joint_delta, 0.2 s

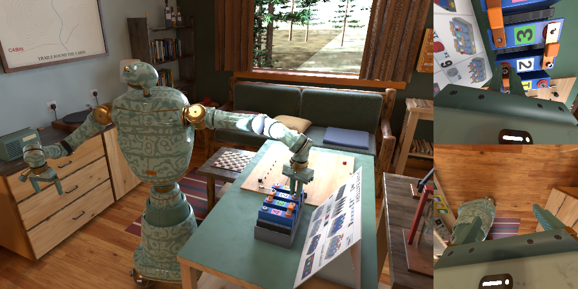R joints 14 52 5 115 164 164 124, 375 -430 48, -9 0 -100, 0 -100 0, 110. L joints 56 87 -42 63 124 -115 156, 372 701 144, 0 -1 -100, -60 -80 1, 16. Torso joints 306. Base. Camera 1380 575 802, -90 -17 -41, -17 98 -2

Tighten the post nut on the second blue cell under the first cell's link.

L498503500502501504495500 B500500500
